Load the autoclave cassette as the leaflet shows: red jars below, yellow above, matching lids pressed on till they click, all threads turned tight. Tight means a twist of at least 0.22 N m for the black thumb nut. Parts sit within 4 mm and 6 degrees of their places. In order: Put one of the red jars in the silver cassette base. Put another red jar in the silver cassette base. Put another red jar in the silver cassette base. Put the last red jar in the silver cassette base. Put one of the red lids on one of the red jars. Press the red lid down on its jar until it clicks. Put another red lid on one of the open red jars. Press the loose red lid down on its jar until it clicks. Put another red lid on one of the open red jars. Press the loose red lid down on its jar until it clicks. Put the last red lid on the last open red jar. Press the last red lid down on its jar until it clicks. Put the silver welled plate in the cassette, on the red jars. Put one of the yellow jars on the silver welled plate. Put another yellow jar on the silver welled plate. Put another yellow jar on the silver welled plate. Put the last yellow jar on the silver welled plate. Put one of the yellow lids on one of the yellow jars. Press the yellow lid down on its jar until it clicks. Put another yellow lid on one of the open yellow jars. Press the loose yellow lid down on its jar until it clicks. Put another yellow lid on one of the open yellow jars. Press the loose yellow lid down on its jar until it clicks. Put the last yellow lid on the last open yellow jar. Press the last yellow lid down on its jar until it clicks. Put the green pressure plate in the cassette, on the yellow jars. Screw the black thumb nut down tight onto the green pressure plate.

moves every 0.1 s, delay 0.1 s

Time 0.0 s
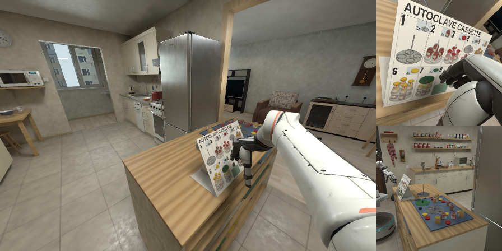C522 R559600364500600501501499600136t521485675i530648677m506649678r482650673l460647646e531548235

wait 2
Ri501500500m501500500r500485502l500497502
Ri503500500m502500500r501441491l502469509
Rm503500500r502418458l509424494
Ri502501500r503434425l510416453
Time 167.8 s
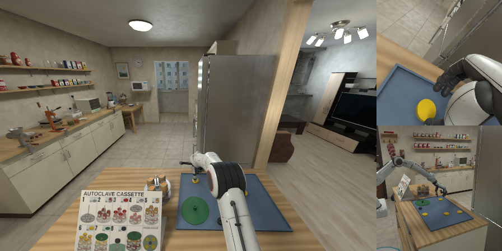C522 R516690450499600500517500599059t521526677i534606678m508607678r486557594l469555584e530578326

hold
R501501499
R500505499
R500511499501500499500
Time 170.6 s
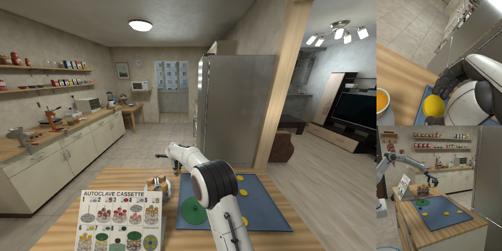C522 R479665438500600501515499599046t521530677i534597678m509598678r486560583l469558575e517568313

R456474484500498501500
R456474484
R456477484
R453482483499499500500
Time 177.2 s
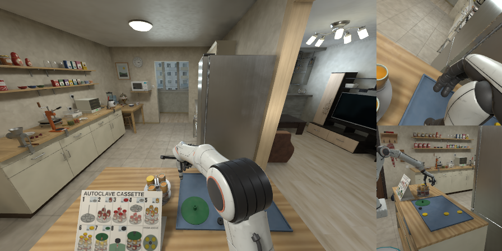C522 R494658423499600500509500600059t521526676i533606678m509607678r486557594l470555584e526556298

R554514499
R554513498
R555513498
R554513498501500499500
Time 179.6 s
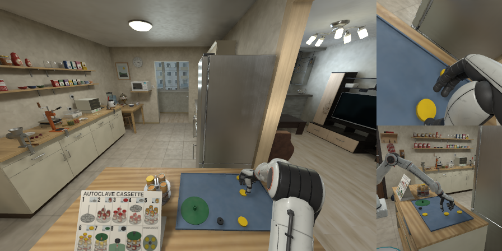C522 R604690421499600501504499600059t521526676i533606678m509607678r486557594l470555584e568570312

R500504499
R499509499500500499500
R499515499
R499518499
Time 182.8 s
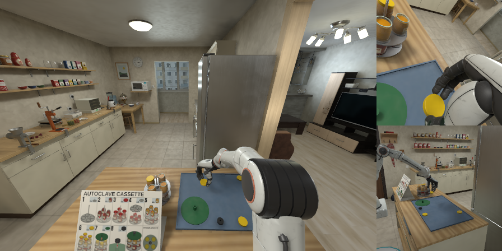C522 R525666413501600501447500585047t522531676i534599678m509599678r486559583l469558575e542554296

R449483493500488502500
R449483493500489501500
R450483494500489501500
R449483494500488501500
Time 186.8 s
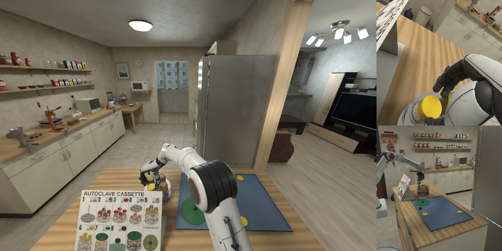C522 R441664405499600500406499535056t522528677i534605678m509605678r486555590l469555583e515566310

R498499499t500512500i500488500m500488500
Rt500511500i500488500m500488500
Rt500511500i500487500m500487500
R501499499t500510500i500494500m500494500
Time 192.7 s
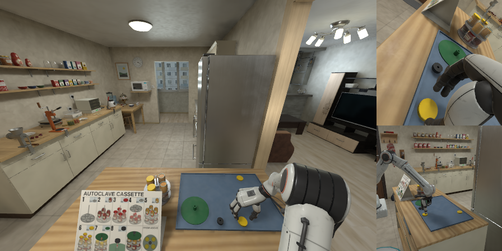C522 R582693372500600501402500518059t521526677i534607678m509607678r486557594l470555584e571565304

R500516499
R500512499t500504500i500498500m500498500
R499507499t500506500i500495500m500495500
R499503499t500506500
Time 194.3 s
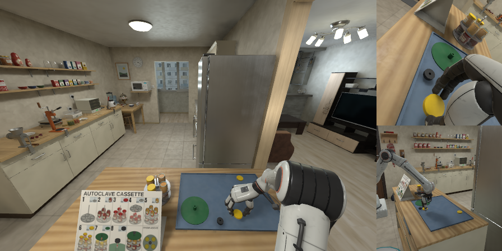C522 R572688377500600501402500522046t522532677i534599678m509599678r486557588l470556579e565562303

R453485521501505501500
R453486520501505501500
R453485520501505501500r500502498l500501499
R453485520501505501500
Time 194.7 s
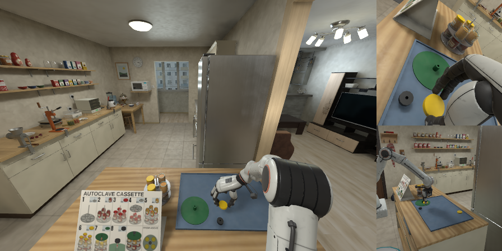C522 R552681386500600500404500528046t521532677i533599678m509599678r486558584l470557576e556559302

R453486520501504501500
R453485520501504501500
R453485521501505501500
R454485520501505501500
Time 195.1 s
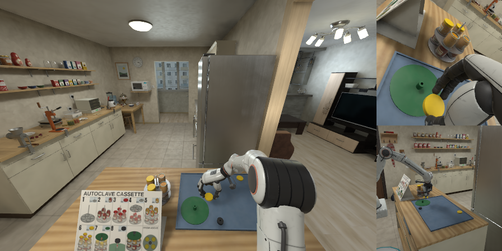C522 R531675395500600500406500535046t521532677i533599678m509599678r486559582l469558575e548558302

R454485520502505501500
R454485520502505501500
R453485520501505501500
R454486521501505500500
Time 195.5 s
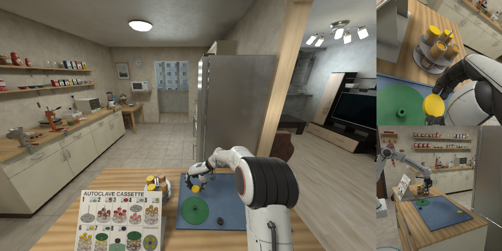C522 R510669404500600500409500542046t521532677i533599678m509599678r486559582l469558575e541558304

R453486521502505500500
R453485521502504501500
R454485521501504501500
R454485521501505501500
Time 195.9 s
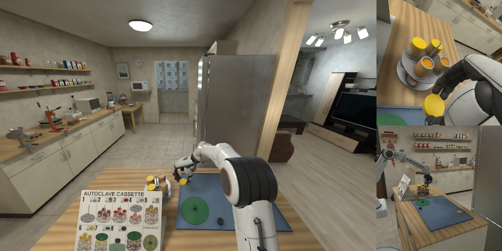C522 R490663413500600500412500548046t521532677i533599678m509599678r486559582l469558575e533560307

R454486520502505501500
R454485521502505501500
R454486521501505501500
R457488520501504501500
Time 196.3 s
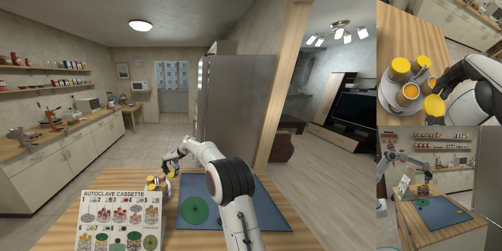C522 R469657423500600499416500554046t521532677i533599678m509599678r486559582l469558575e525566313

R461493517502504501500
R475502512
R489509506
R498508502501501501500
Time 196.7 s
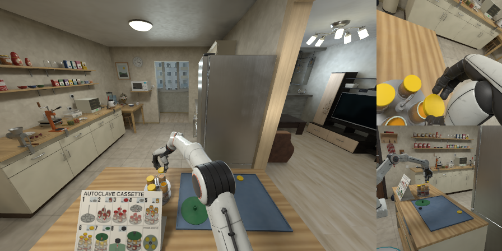C522 R453654430500600500419500558046t521532677i533599678m509599678r486559582l469558575e518573319

hold
hold
hold
hold
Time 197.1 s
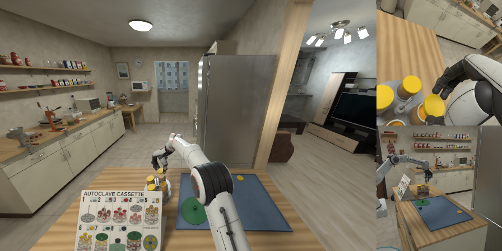C522 R452657430499600500419499559046t521532677i533599678m509599678r486559582l469558575e517574319

hold
R502499499
R503499499
hold
hold
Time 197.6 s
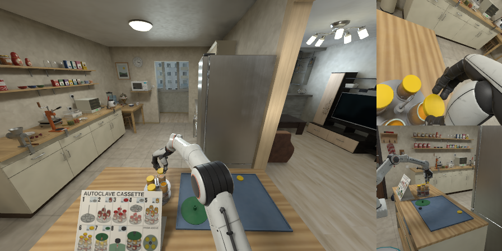C522 R453657430499600500419499559046t521532677i533599678m509599678r486559582l469558575e518574319

hold
R501503499
R501507499
R501512498
R501514498
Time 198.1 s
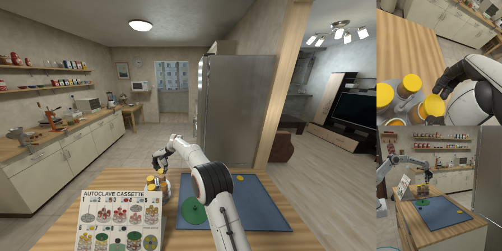C522 R453658431499600500419499559046t521532677i533599678m509599678r486559582l469558575e517574320

R501515499
R501514499
R501511499
R501507499t500505500i500498500m500497499
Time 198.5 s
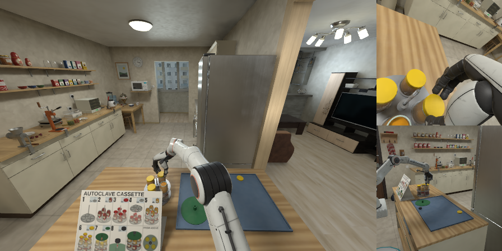C522 R453665430499600500419499559046t521532677i533599678m509599678r486559582l469558575e517576321

R501503499t500502500i500499500m500499500
Rt500499500i500501500m500501500
Rm500502500
R501500499t500498500i500502500m500502500
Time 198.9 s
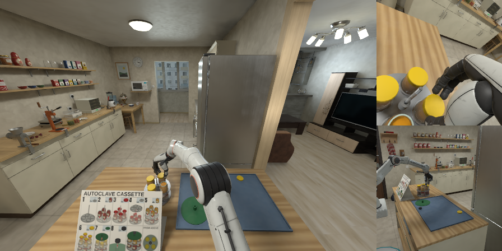C522 R453667431499600500419499559048t521530677i534600678m509600678r486559582l469558575e517576321

Rt500498500i500503500m500503500
Rt500496500i500504500m500504500
Rt500498500m500504500r500499503l500499502
R501497499
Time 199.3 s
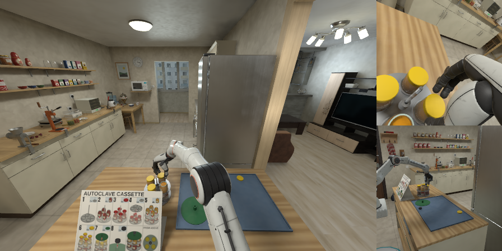C522 R453668430499600500419499559055t521527677i534604678m509604678r486559583l469558575e517576321

R501492499r500496505l501497505
R501487499500500499500t500501500r500497505l501498505
R501489499r500498504l501498504
R501495498t500505500i500497500m500497500r500502505l501500504
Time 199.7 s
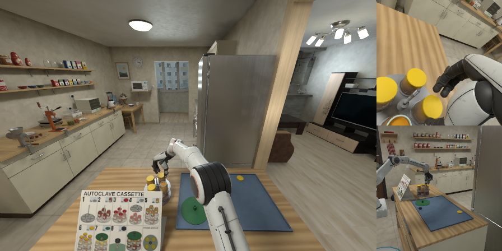C522 R453665431500600500419499559056t521527677i534605678m509605678r486555589l470555581e517576321

R500499499t500510500i500491500m500491500
R499499499t500513500i500488500m500487500l500501502
R499499499t500512500i500487500m500487500
R500499499t500512500i500487500m500487500
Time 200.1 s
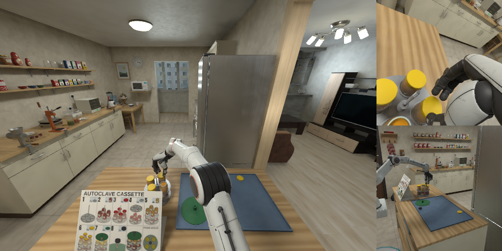C522 R452664430500600500419500559033t521539677i534594678m509594678r486557593l470555585e517576321

Rt500503499i500498499m500498499l500500499
R501500499t500506498i499496499m500496498r500500496l501501496
R501503499t500500499i500499500m500499500r500500501l501500500
R501506499t500503500i500497500m500497500r499500500l501500500
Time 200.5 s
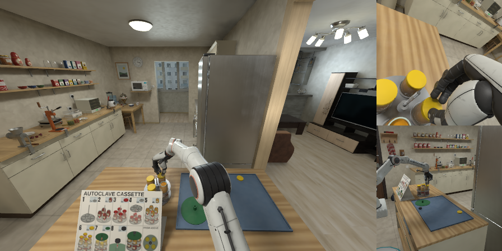C522 R452665430500600500419500559016t522548676i533586678m509586677r486557591l470556582e516576321

R502509499t500504500i500498500m500498500r499501497l500500498
R502513498t500504499r500500496
R502515498t500504499i500498500m500498500r500500496l501501496
R502516498t500505499r500501496l501501497
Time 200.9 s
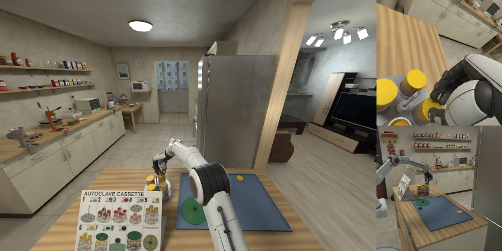C522 R451665431499600501419499559014t522548676i533584678m509584677r486557589l470556581e516577322

R502517498r500501496l501501497
Ri500497499r500501496l500501497
hold
hold
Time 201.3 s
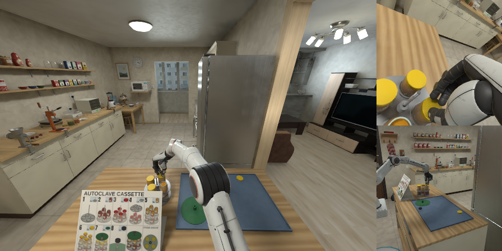C522 R451665431499600501419499559014t522548676i534584678m509582677r486558584l470558576e516577322

R501508498t500504499r500501500
R502497498t499501500i499500500m500502500r500499503l501499502
R506478499500501500500t499497500i500503500m500504500r500499506l500500505
R513459501501504500500t500495501i500505501m500505501r500499504l501498507
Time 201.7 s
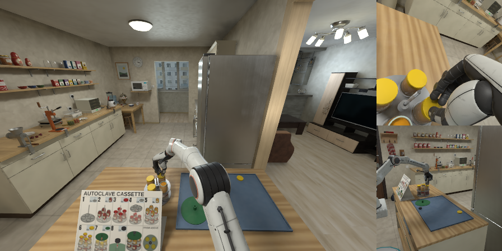C522 R452664430500600500419500559012t522550676i533583677m509584677r486558586l470557577e517576321

R528457503501510500500t500491501i500509501m500509501r500500503l500498506
R541472505500515500500t500487500i500513500m500513500r500500503
R550488507500517500500t500484500i500516500m500516500l500500502
R553499508500518500500t500486500i500513500m500513500r500500503
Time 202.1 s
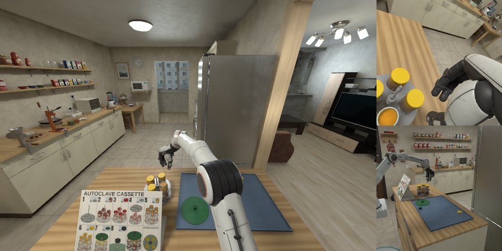C522 R465650433500600501431499572038t521537677i534596678m509597678r486557591l469555584e521569315

R554506508500519500500
R553510507500519499500
R553512507500519499500
R553513508500519499500
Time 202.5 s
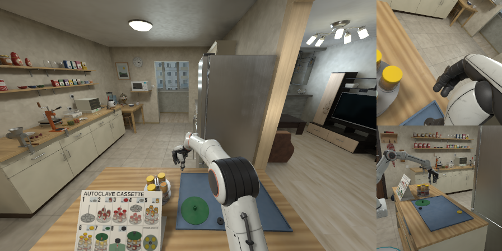C522 R488653436499600500454499589059t521526677i534606678m509607678r486557593l469556585e528564311

R555514508500519499500
R554514508500519499500
R554514508500519499500
R554514508500519498500
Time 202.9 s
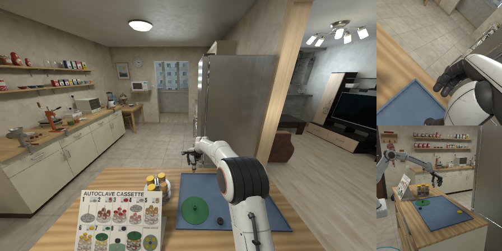C522 R511659440498600500481499598059t521526677i534606678m509607678r486557593l469556585e533563311

R554514508500519498500
R553514508500519499500
R553513508500519499500
R554513508500519498500
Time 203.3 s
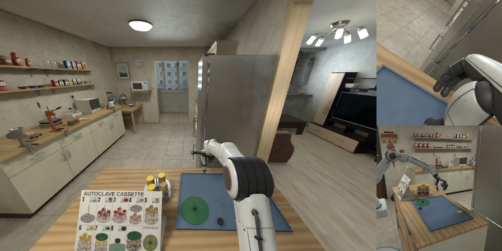C522 R534665444498600500510500599059t521526677i534606678m509607678r486557593l469556585e538565313

R553514508500519498500
R553514508501519499500
R553514508501519499500
R553513508500519498500
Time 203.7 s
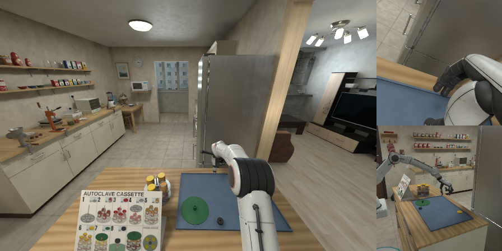C522 R557671448498600500538500593059t521526677i534606678m509607678r486557593l469556585e543569318

R553513508500519498500
R553513508500519498500
R553514508500519499500
R553514509500519499500
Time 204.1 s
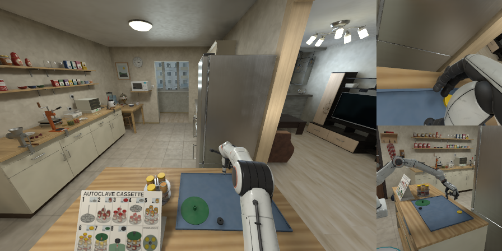C522 R580676451499600500563501578059t521526677i534606678m509607678r486557593l469556585e549577325

R553514508500519498500
R552514508500519498500
R547516507501517499500
R540518506501514499500
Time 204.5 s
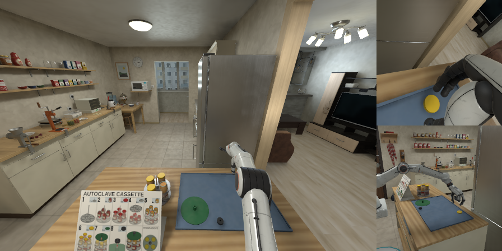C522 R603682455499600500582501557059t521526677i534606678m509607678r486557593l469556585e556591333

R523519503500509498500
R507518501
R499511500
R499503499
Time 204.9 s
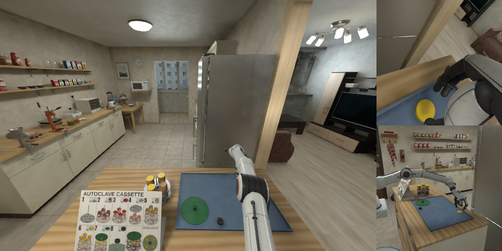C522 R611690456499600500588501548059t521526677i534606678m509607678r486557593l469556585e560603338

hold
hold
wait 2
R499500499
R498500499
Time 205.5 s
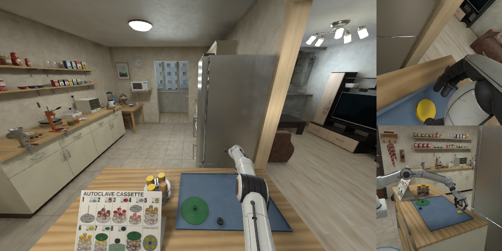C522 R611690456500600500588500548059t521526677i534606678m509607678r486557593l469556585e560603338

hold
hold
hold
R500504498
R500510498
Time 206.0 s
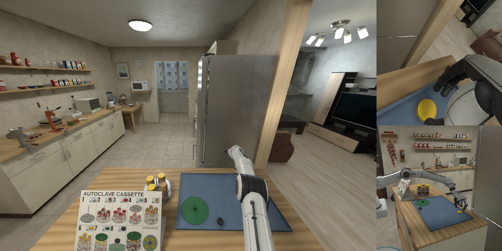C522 R611691456500600500588500548059t521526677i534606678m509607678r486557593l469556585e560603338

R500516498
R500517499501500500500
R500515499
R500512499t500504500i500497500m500497500
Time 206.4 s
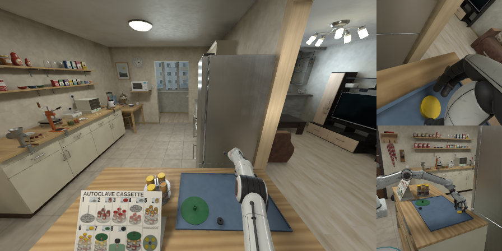C522 R611697456500600500587500548059t521526677i534606678m509607678r486557593l469556585e560606339

R500507499t500506500i500495500m500495500
Rt500506500i500495500m500495500
R500501499t500505500i500495500m500495500
Rt500505500i500494500m500495500
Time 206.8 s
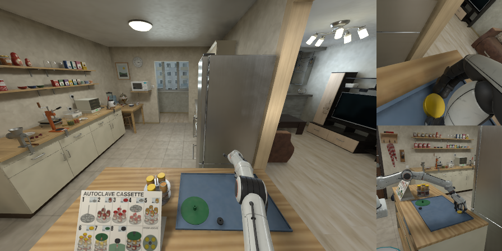C522 R611700456500600501587500548051t521530677i534602678m509602678r486557593l469556585e560607339

R500501499500500500500t500505500i500494500m500494500
Rt500502499i500499499m500499499
Rt501506499i500498499m500499499r499500498l501500498
R499500498t501507498m500499499r500500496l501501496
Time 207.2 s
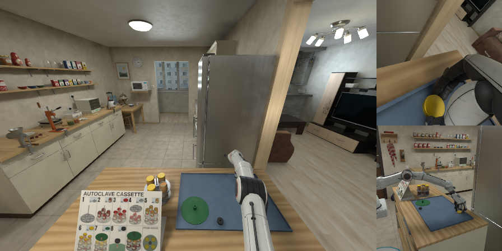C522 R611700457499600501587500548046t521530677i534598678m509598678r486557593l469556585e560607339

R498493498t501507499r500500496
R495483498m500497499r500500496l501501496
R485470495500499500500r500500496l500501497
R473463490500497500500r500501496l500501497
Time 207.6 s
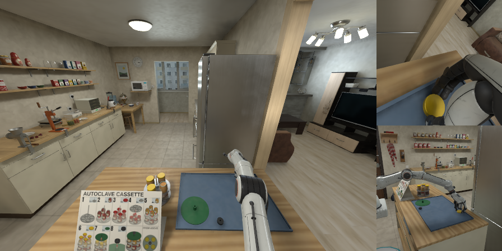C522 R610697456499600501588500548046t521532676i534599678m509599678r486557588l470557580e559605338

R462465487500496500500r500501497l500501497
R455472486500496500500
R452479485499496500500r499502498l500500498
R450483484499495500500
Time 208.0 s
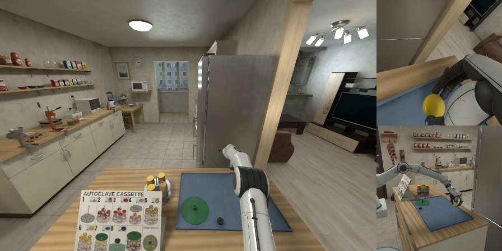C522 R595684452500600502585499553046t521532676i534599678m509599678r486558584l469558577e553588332

R449486483499495500500
R448487483499495501500
R448488484499495501500
R449488484499495501500
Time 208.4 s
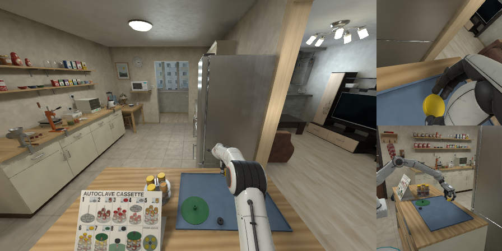C522 R573677445500600502581499559046t521532676i534599678m509599678r486560583l469558575e543576324

R448488483499496501500
R448488483499496501500
R448488483499495501500
R449488484499495501500
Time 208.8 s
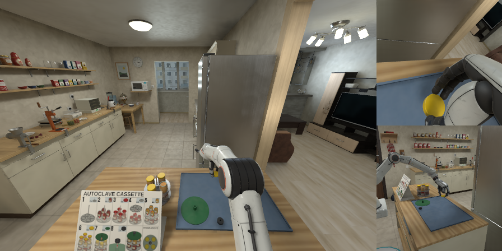C522 R551672439500600502577499564046t521532676i534599678m509599678r486560583l469558575e535568317

R450488484499495501500
R448488484499495501500
R449488484499495500500
R449488483499495500500
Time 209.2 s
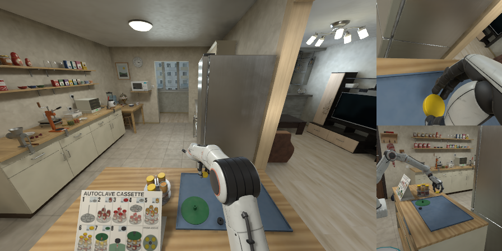C522 R529667432500600502572499569046t521532676i534599678m509599678r486560583l469558575e528564311

R450488484499495501500
R450488484499495501500
R449487484499495501500
R449488484499495501500
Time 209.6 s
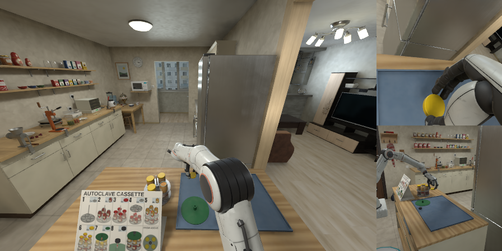C522 R506663425500600501567499575046t521532676i534599678m509599678r486560583l469558575e521562306

R450488484500495501500
R450488484500495501500
R451487484499495501500
R451488484499495501500
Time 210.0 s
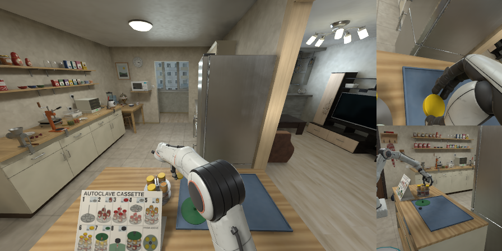C522 R484658419500600501561499579046t521532676i534599678m509599678r486560583l469558575e515561302

R454491485499496501500
R458495486500496501500
R472503491500497501500
R487510495
